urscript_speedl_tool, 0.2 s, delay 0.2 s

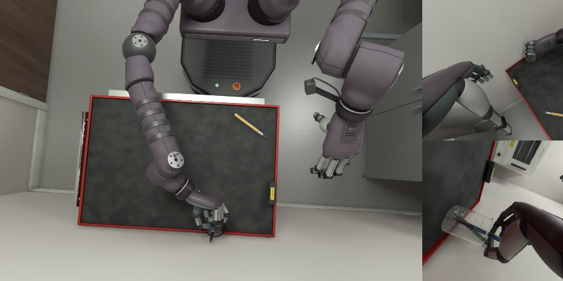R 2 906 -193, 19 31 -93, 98 -4 19, 1, tips 16 29 122, 17 52 124, 7 37 68, -9 36 59, -22 34 53. L 253 697 59, 0 100 0, 6 0 100, 114, tips 15 24 137, 21 -109 141, 4 -109 141, -13 -110 136, -28 -111 118. Camera 1011, -1 100 9, 100 1 0

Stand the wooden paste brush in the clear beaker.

speedl(in_tool([0.000, 0.000, 0.000, 0.00, 0.00, 0.00]), a=5) # right
rq_move(233) # right
set_thumb([0.001, 0.014, -0.002]) # right
set_index([-0.003, -0.006, -0.002]) # right
set_middle([0.000, 0.000, 0.020]) # right
set_ring([0.000, -0.007, 0.024]) # right
set_little([0.000, -0.007, 0.023]) # right
speedl(in_tool([0.000, 0.000, 0.000, 0.00, 0.00, 0.00]), a=5) # left
rq_move(0) # left
set_thumb([0.000, 0.000, 0.000]) # left
set_index([0.000, 0.000, 0.000]) # left
set_middle([0.000, 0.000, 0.000]) # left
set_ring([0.000, 0.000, 0.000]) # left
set_little([0.000, 0.000, 0.000]) # left
